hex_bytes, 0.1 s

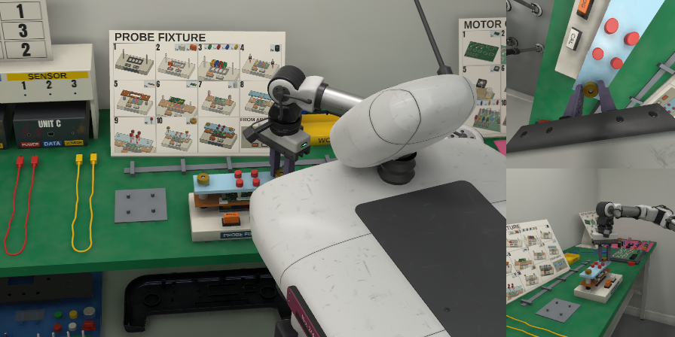R 95 1097 1463, 0 100 0, -71 0 70, 26. Camera 1205, 2 60 80, 100 -3 0

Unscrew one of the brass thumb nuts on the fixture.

80080080080080074CC86
